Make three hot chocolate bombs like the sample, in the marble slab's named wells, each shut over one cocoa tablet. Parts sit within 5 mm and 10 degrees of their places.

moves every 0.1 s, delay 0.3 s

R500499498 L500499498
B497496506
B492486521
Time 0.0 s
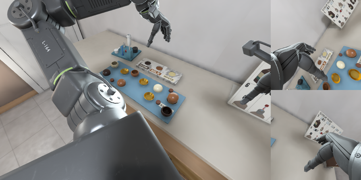C550 R587558300500600500588500548081t513490603i518589604m503590605r489590602l476588586e581495216 L528553365500600500412499452080t513510603i518411604m503410605r489410602l476412586e436526339

R498499497 L498498497 B486475537
B484470542
B486475534
B492488517
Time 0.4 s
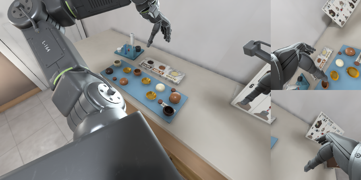C551 R587559300500600499588501548081t513490603i518589604m503590605r489590602l476588586e581495214 L528553364499600499412499452080t513510603i518411604m503410605r489410602l476412586e437526339

hold
hold
hold
hold
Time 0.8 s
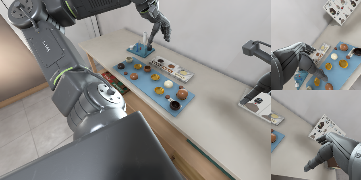C550 R588558301500600500588500548081t513490603i518589604m503590605r489590602l476588586e582496219 L528552365500600501412500452080t513510603i518411604m503410605r489410602l476412586e437527342

hold
hold
hold
hold
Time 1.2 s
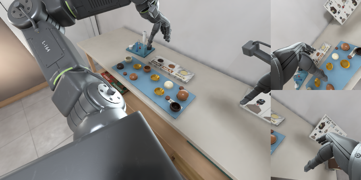C550 R587558300500600500588500548081t513490603i518589604m503590605r489590602l476588586e581495216 L528553364499600500412499452080t513510603i518411604m503410605r489410602l476412586e436526338

R500501499 L500501499
R499506497e500508500 L499506497e500508500
R499515497e500517500 L499515497e500517500
R499525498e500525502 L499524498e500525500
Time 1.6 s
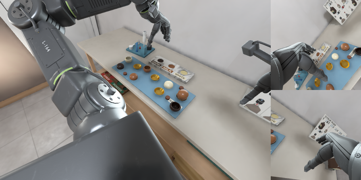C550 R587559301500600499588500548081t513490603i518589604m503590605r489590602l476588586e581495216 L528553365499600500412499452080t513510603i518411604m503410605r489410602l476412586e436526339

R500531500e501528503 L500531500e500527500
R500530499e501528502 L500530499e500527500
R500528498e501527501 L500528499e500526500
R500524498e500526500 L499524498e500526500
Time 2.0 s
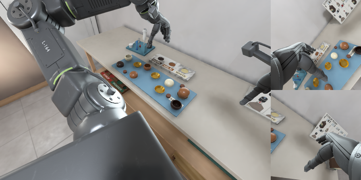C550 R587559301500600500588500548081t513490603i518589604m503590605r489590602l476588586e581494216 L528553365499600500412499452080t513510603i518411604m503410605r489410602l476412586e436525339

R499519498e499525500 L499518498e502526501
hold
hold
hold
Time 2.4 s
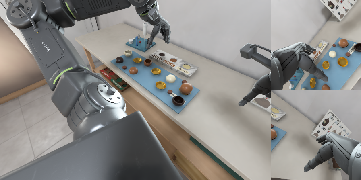C550 R587560300500600500588500548081t513490603i518589604m503590605r489590602l476588586e582495217 L528554365500600500412500452080t513510603i518411604m503410605r489410602l476412586e436525339

hold
hold
R500500499 Lr500503501
Li501500500m501500500r500520500l501510505
Li502500500r501549484l504536503
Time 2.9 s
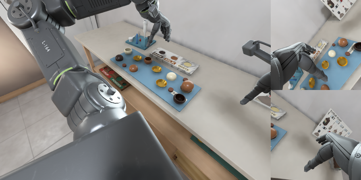C550 R587558300500600500588500548081t513490603i518589604m503590605r489590602l476588586e581495216 L528552365499600500412499452080t513510603i518411604m503410605r489410602l476412586e436526339

Lm502500500r502551462l506553484
Lr502533458l505542462
Ll502518463
Ll500502479
Lr500500497
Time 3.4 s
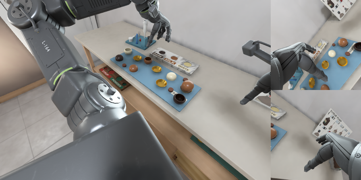C550 R587558300500600500588500548081t513490603i518589604m503590605r489590602l476588586e581495216 L528552365499600500412499452080t513510603i519411604m505410605r490457587l480449589e436526339

L500502498t500497501i500506501m500504500r500499496l500500497
L503509495t500495501m500505500
L506519492501501499500m500505500
L510531489501504499500t500496500m500504500
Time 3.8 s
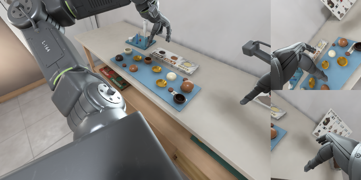C550 R587558300500600500588500548081t513490603i518589604m503590605r489590602l476588586e581495216 L528552365499600500412499452080t513511603i520411604m505410605r492467559l482468552e436526339

L513541487500507500500t500493501i500504500m500503500r500500499
L515549485500509500500t500499500i501500500m500501500
L515554485500511500500i500499500
L514558485500512500500i500498500
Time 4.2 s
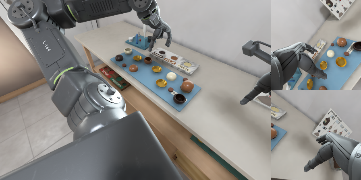C550 R587558300500600500588500548081t513490603i518589604m503590605r489590602l476588586e581495216 L530558363500600500411500454076t513505604i520417605m505416605r492466556l482467550e436527339

L512558486500513500500
L510557488500512499500
L508552490500511499500
L506544492500509499500
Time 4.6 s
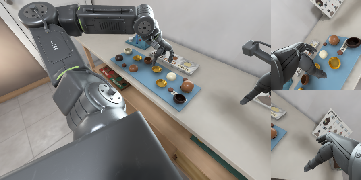C550 R587558301500600500588500548081t513490603i518589604m503590605r489590602l476588586e581495216 L535576359500600500407500464074t513504604i520417605m505417605r492466555l482467550e438530342

L504533494500506500500
L502519496
L501508498
hold
